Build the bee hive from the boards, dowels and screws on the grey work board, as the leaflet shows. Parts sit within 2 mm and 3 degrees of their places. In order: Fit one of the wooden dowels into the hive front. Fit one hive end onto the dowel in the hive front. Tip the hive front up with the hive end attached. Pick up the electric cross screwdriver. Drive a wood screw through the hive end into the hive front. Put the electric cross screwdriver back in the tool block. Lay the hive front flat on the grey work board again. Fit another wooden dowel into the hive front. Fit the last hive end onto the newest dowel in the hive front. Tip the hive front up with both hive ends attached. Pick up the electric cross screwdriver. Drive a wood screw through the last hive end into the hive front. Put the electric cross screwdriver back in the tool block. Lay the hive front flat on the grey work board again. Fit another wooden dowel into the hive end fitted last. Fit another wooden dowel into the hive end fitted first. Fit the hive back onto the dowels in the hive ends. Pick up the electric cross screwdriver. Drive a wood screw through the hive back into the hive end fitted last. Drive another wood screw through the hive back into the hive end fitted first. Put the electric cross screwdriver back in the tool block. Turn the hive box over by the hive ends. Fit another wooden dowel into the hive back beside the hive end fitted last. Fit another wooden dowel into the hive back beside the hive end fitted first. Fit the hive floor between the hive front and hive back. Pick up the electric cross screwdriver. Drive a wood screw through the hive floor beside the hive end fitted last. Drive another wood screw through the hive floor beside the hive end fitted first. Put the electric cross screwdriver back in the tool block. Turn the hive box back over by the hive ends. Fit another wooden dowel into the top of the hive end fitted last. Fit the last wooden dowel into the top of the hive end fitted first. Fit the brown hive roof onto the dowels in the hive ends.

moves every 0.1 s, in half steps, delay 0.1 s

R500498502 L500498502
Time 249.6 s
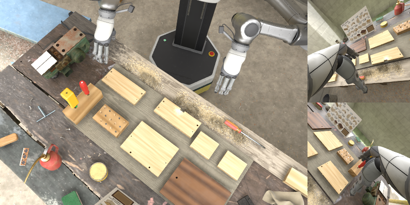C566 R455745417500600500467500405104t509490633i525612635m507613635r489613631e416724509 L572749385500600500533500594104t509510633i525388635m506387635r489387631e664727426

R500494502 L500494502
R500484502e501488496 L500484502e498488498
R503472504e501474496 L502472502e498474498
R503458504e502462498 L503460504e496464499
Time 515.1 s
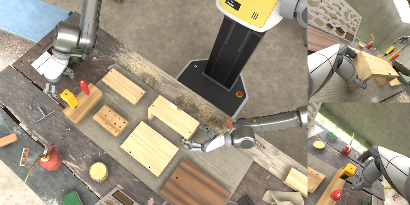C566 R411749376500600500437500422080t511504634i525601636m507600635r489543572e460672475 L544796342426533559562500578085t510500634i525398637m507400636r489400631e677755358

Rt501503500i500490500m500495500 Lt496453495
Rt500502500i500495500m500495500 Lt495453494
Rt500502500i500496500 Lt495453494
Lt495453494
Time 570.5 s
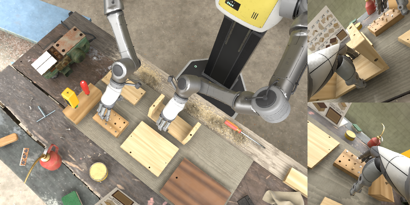C566 R456798371500600500438500421104t509490633i525611635m506611636r489612632e461708472 L518806363500600500561500579083t511498635i526399636m507398636r489403632e601713342

Lt500455495
Lt500455495
Lt500455495
Lt500455495
Lt500455495
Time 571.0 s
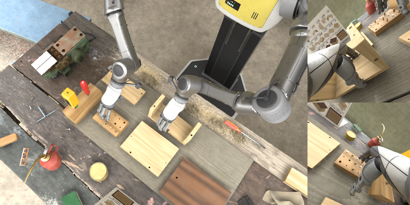C566 R457797371500600500438500421104t509490633i525611635m506611636r489612632e461708472 L518806362500600500561500579083t511498635i526399636m507398636r489403632e601712342

Rr499488501 Lt500455495
Ri501501500m500501500r498453490 Lt500455495
Rr499436464 Lt500455495
Rm501501500r501447446 Lt500455495
Rr502477454 Lt500455495
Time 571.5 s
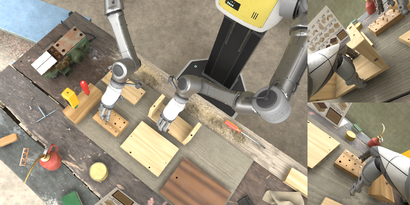C566 R457797371500600500438500421104t509490633i525612635m506612636r488554610e461708472 L518806362500600500561500579083t511498635i526399636m507398636r489403632e601712342

Lt500455495
Rr501499492 Lt500455495
Rt500502501r500501495 Lt500455495
Rt501506500i500497500m500496499 L502504502496500497500t500455495
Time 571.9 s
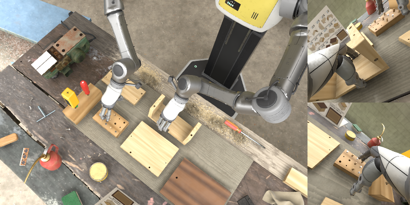C566 R457797371500600500438500421104t509490633i526611635m507612636r489542575e461708472 L518806362500600500561500579083t511498635i526399636m507398636r489403632e601712342

Rt501509500i500494500m500493499 L503514506489500491500t500455495
Rt502510501i500491500m500490500 L503518506487500490500t500455495
Rt501506499m500489500 L501516506491500491500t500455495
Rt501504499i500493499m500489500 L503514504495500495500t499455495
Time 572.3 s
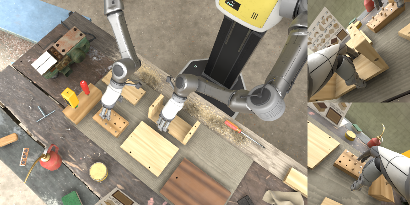C566 R456797371500600500438500421084t510501634i525601636m507602635r489544571e461708472 L518810363506600493561502579083t511498635i526399636m507398636r489403632e596715345

Rt501506500i500492500m500489500 L504512501t499455495
Rt501509500i500490500m500489500 L504506499t499455495
Rt502511500i500490500m500489500 L502500500t499455495
Rt502510500i500489500m500489500 Lt499454495e492496503
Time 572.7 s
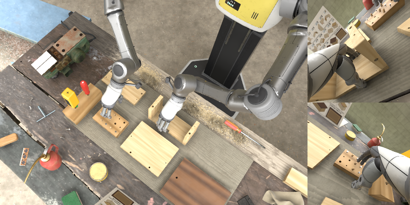C566 R457797371500600500438500421066t512508634i525592636m507590635r489544571e461708472 L518812363507599492561502579083t510499635i526399636m507398636r489403632e596716346

Rt502510500i500489500m500489500 Lt499454495
Rt502510500i500489500m500489500 Lt499454495
Rt502510500i500489500m500489500 Lt499454495
Rt502509500i500489500m500489500 Lt499461497i499524500m500514499
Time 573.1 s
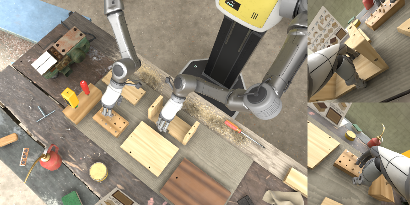C566 R457797371500600500438500421037t514522634i525577636m507574635r489544571e461708472 L518812363507599492561502579084t510499635i525399636m507399636r489403632e595715346

Rt502510500i500489500m500495500 Lt499483501i499510501m500506500
Rt502510500i500494500m500495500 Lt500501500i500499500m500499500
Rt500501499i500498499 Lr500499500
Rt501513496i499492497m499491497r500500498 Li500499500m500499500r500498500
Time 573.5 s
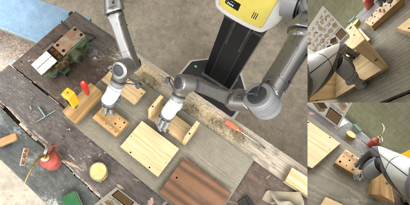C566 R457797371500600500438500421018t516533634i525567636m507567635r489544571e461708472 L518812363507599492561502579087t510501634i525398636m507397636r489403632e595715346

Rt500500501i500499500m500499500r500499500 Lt500500501m500499500
Rt500501502 Lt500501500i500498500m500498500r500497500
Rt499496501m500502501r500500501 Lt499506499i500494500m500492500r500493500
Rt500501500m500502500 Lt499508498i499493500r500489500
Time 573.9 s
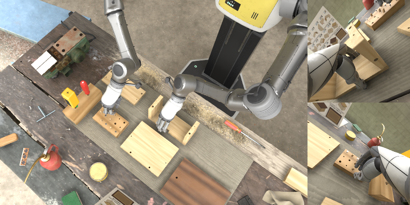C566 R457797371500600500438500421015t516534635i525566635m507565635r489543571e461708472 L518812363507599492561502579093t510503634i526394636m507394636r489399632e595716346

Rt500501500m500501500 Lt499508498i499494499r500489500
Lt499504499
Lt500501500i500499500
L502496500t500499501
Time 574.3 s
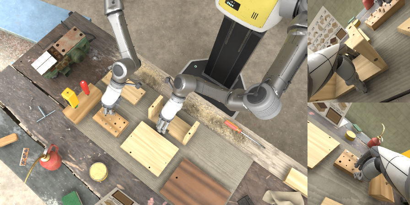C566 R457797371500600500438500421014t516535634i525566635m507566635r489544571e461708472 L518812363507599492561502579104t509510633i525389635m507389636r489388632e595716346

L502482500
L502464502
L502436502
L502408500e502436484
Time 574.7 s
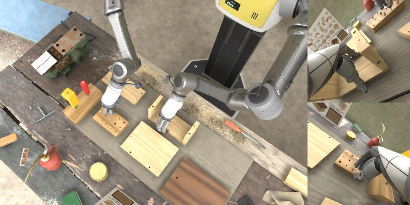C566 R457797371500600500438500421014t516535635i525566635m507566635r489544571e461708472 L518805363507599492561502579104t509509633i525389635m507389636r489388632e596711344

L504396499e502422484
L508394497e510422483
L530414482500500498500
L555436458
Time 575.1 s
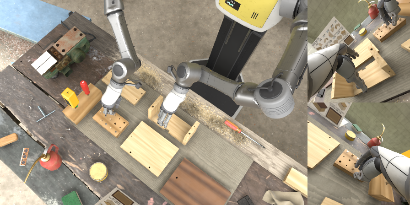C566 R456797371500600500438500421014t516535635i525566635m507566635r489544571e461708472 L521784361507599492561503579104t509509633i525389635m507388636r489388632e600695340

Re501502496 L573458444e578458462
L580474437e586468463
L566484451e571482475
L542490470e545488486
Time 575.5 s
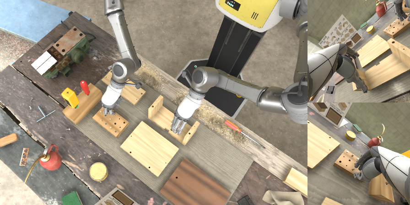C566 R457797371500600500438500421014t516535635i525566635m507566635r489544571e461708472 L536777349507599492561503579104t509509633i525389635m507388636r489388632e617688332

L521496487e518494496
R500498502
hold
hold
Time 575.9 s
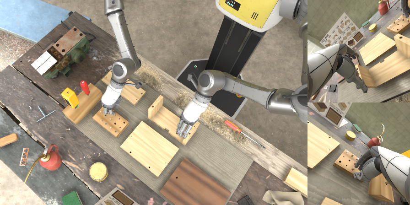C566 R457797371500600500438500421014t516535635i525566635m507566635r489544571e461708472 L538777348507599492561502579104t509509633i525389635m507388636r489388632e620687332

hold
hold
hold
L502500502
hold
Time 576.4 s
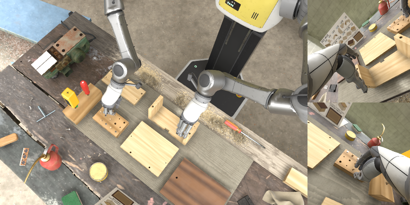C566 R457797371500600500438500421014t516535635i525566635m507566635r489544571e461708472 L538777348507599492561502579104t509509633i525389635m507388636r489388632e620687332

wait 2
Lt500499500i500498499
Lt503481504i501493497m500493499r499498499
Lt509442502i502476488m499476495r498487496
Lt516411486i503462475m498465490r496471487
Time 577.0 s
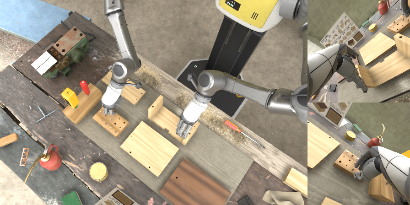C566 R457797371500600500438500421014t516535635i525566635m507566635r489544571e461708472 L538777348507599492561502579102t509505634i525387634m507387636r489388632e620687332

Lt518409467i503466474m498458479r494465481
Lt513439466i502480481m499474484
Li501492491m500488491
Lt502492492i500500499m500497497r498496496
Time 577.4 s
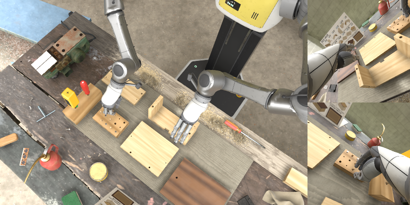C566 R457797371500600500438500421014t516535635i525566635m507566635r489544571e461708472 L538777348507599492561502579042t529402608i529346606m505340616r483351613e620687332

Lt500503499i494519517m499515511r499503502
Lt497519500i489553532m499561520r501535517
Lt495538492i491585528m500602493r505587507
Lt494549484i497583512m502592456r507599464
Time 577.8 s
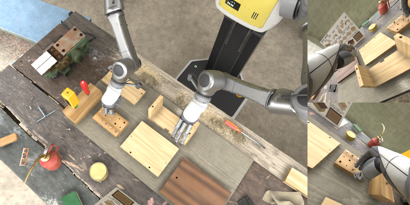C566 R457797371500600500438500421014t516535635i525566635m507566635r489544571e461708472 L538777348507599492561502579022t529402603i523365623m504360629r482358618e620687332

Lt495538485i500552499m503551450r506568444
Lt499516488i501523497m502513471r503522454
Lt500504496i500504499
Lt500502498i500503499m500500494
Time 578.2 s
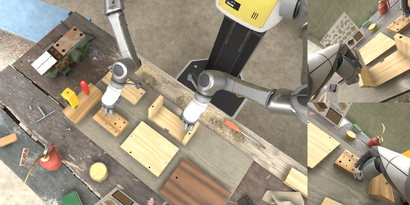C566 R457797371500600500438500421014t516535635i525566635m507566635r489544571e461708472 L538777348507599492561502579000t523450589i518445636m506453585r489457574e620687332

R501500496 Lt500502498
R500508484 Lm500500497
R499516478
R500520486
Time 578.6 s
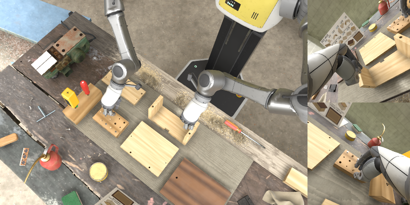C566 R456799369500600500438500421014t516535635i525566635m507566635r489544571e462710469 L538777348507599492561502579000t523452587i518448635m506453580r489457572e620687332

R499518496
R502516502
R502512502
R502506502
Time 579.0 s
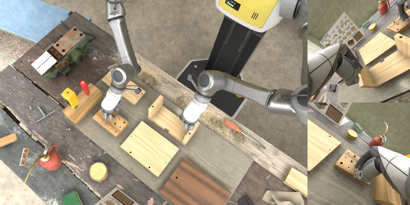C566 R456803367500600500438500421014t516535635i525566635m507566635r489544571e463713468 L538777348507599492561502579000t523452587i518448635m506453580r489457572e620687332

hold
hold
Rt500502500i500499500m500499500
Rt501505500i500495500m500496500
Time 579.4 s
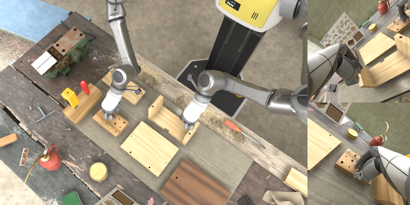C566 R456804367500600500438500421014t516535635i525566635m507566635r489544571e463714468 L538777347507599492561502579000t523452587i518448635m506453580r489457572e620687332

Rt501506500m500495500
Rt501505500i500494500m500495500
Rt501505500i500494500m500495500
Rt501505500i500494500m500495500
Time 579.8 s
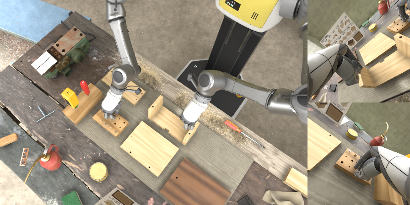C566 R456804367500600500438500421003t517541635i525560636m507560635r489544571e463714468 L538777348507599492561502579000t523452587i518448635m506453580r489457572e620687332

Rm500495500
Rt500504498i500498499m500499499r500500499
Rr500500498 L504498499
R502488502r500500497e501490490 L525498479499506506500
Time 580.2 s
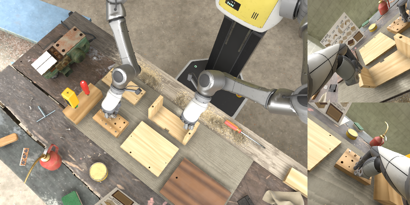C566 R456804367500600500438500421000t517542635i526557636m507558635r489544571e463714468 L538777348507599492561502579000t523452587i518448635m506453580r489457572e620687332

R504472501 L556496450498512514500
R516460496 L576494434496514519500e628502479
R531458490 L582496433497516521500e634504491
R556460481500496500500 L580496433496516519500e633506501
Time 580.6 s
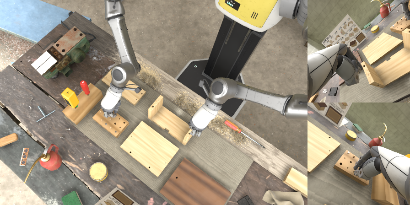C566 R457799367500600500438500421000t517543634i526557636m507559635r489544568e463710468 L547776338498599490566509575000t523452587i518448635m506453580r489457572e637687328

R583466473502494500500 L576496432496514519500e632510509
R597470469502494500500 L574496432497514521500e623508518
R599468467500494500500 L576496432497516521500
R599470469500494500500 L578498433496516519500
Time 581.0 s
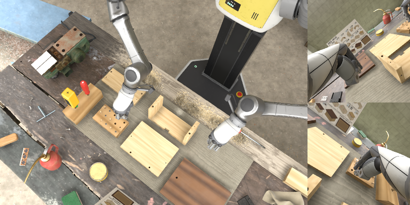C566 R473792361500600500441500419000t517543634i526557636m507559635r489544568e464707462 L562775323483598487572521566000t523452587i518448635m506453580r489457572e665688330

R599468469500494500500e525492442 L576496434496516519500
R597468467500494500500e527488442 L560496450498512514500
R597470469500494500500e531492442 L538498469499508510500
R595468469500494500500e536492437 L514498486
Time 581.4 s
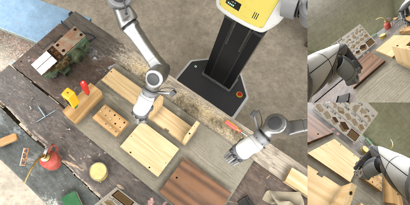C566 R494785354500600500445499417000t517543634i526557636m507559635r489544568e469705451 L577775310470595487576531558000t523452587i518448635m506453580r489457572e687691337

R593468470502494500500 L504498497
R595468469502494500500
R597468469500494500500e547496439
R599468469500494500500e550492439
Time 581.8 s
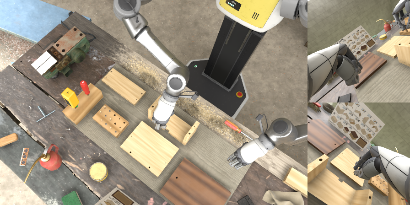C566 R518778345500600500449500414000t517543634i526557636m507559635r489544568e479704435 L579775308468594488576533556000t523452587i518448635m506453580r489457572e690693339

R597468469500494500500e554490438
R585482475e554500447
R568498479498496498500e547508458
R541510489
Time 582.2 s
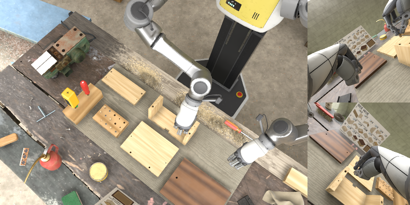C566 R536773339499600501452500413000t517543634i526557636m507559635r489544568e488702426 L579775308468594488576533556000t523452587i518448635m506453580r489457572e690693339

R514512498
R499508504500500500500
hold
R501500504 L500498502
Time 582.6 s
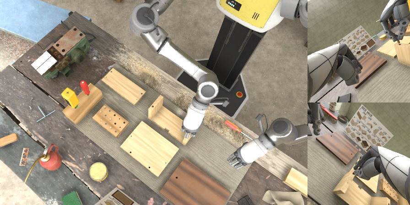C566 R541776337500600500453500412000t517543634i526557636m507559635r489544568e491704423 L579775308468594488576533556000t523452587i518448635m506453580r489457572e690693339

hold
hold
hold
R497498504
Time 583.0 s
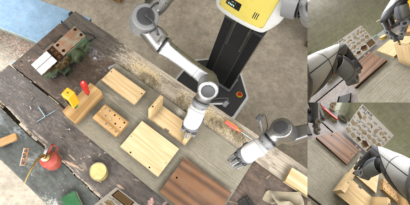C566 R541776337500600500453500412000t517543634i526557636m507559635r489544568e491704423 L579775308468594488576533556000t523452587i518448635m506453580r489457572e690693339

L497496506
R497498504
hold
hold
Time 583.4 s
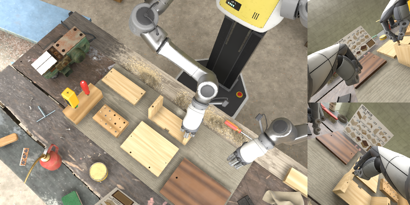C566 R541776338500600500453500412000t517543634i526557636m507559635r489544568e491704423 L579775308468594488576533556000t523452587i518448635m506453580r489457572e689693339

hold
R501502504
R501506504 L498498502
R499508504
R499506504
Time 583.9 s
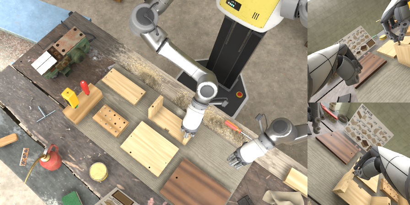C566 R541777338500600500453500412000t517543634i526557636m507559635r489544568e491705423 L579775308468594488576533556000t523452587i518448635m506453580r489457572e689693339

R501502504
R501502504
R501502506
R501502506
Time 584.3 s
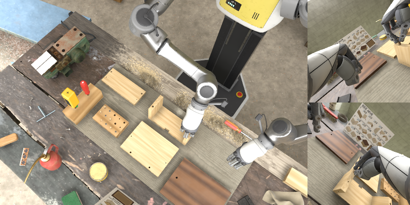C566 R541778338500600500453500412000t517543634i526557636m507558635r489544568e491706423 L578775308468594488576533556000t523452587i518448635m506453580r489457572e689693339

R501502506
R501504504
hold
Rr500500499
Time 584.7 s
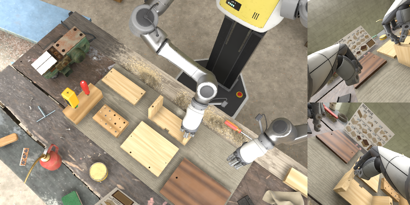C566 R541779338500600500453500412000t517544634i526557636m507558635r489544568e491707423 L578775308468594488576533556000t523452587i518448635m506453580r489457572e689693339

hold
hold
hold
hold
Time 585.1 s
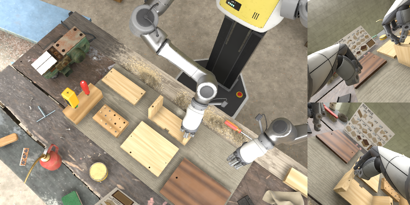C566 R541779338500600500453500412000t517544634i526557636m507558635r489544567e491707423 L578775308468594488576533556000t523452587i518448635m506453580r489457572e689693339

hold
Rt500499500i500501500
hold
hold
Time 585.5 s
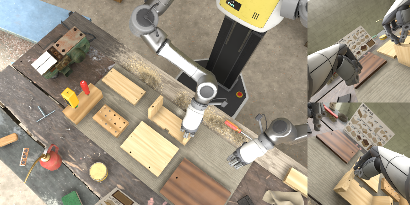C566 R541779338500600500453500412000t517544634i526557635m507558635r489544567e491707423 L578775308468594488576533556000t523452587i518448635m506453580r489457572e689693339

Ri500501500
Rt500499500i500501500
hold
Ri500501500
